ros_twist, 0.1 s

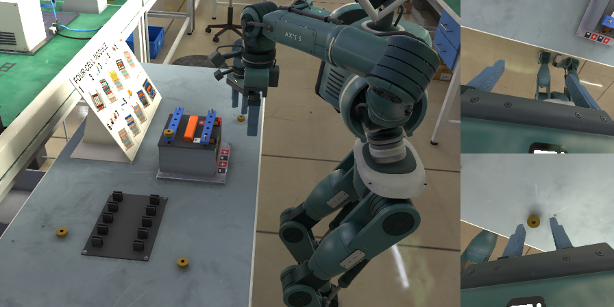R 372 -284 51, 1 0 -100, 63 -78 0, 44. L 328 257 330, 0 0 -100, 0 -100 0, 110. Base. Camera 336 1124 824, 4 -82 -57, -100 -7 4

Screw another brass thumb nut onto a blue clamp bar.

right_twist: {linear: {x: -0.022, y: 0.010, z: -0.076}, angular: {x: 0.00, y: -0.01, z: 0.30}}
right_gripper: {position: 0.044}
left_twist: {linear: {x: 0.000, y: 0.000, z: 0.000}, angular: {x: 0.00, y: 0.00, z: 0.00}}
left_gripper: {position: 0.110}
cmd_vel: {linear: {x: 0.000, y: 0.000}, angular: {z: 0.00}}
